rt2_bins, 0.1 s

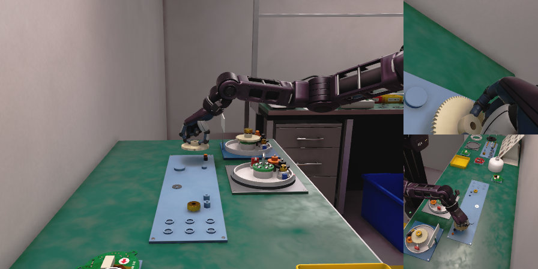R 624 -342 62, 0 0 -100, 98 -22 0, 12, tips 15 21 91, 15 55 92, 5 37 55, -9 34 49, -18 34 44. Base. Camera 445 591 332, 16 -96 -24, -99 -16 -1

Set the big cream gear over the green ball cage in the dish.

0 112 136 133 127 129 142 255 128 128 128 128 128 128 128 128 128 128 128 128 128 128 128 128 128 128
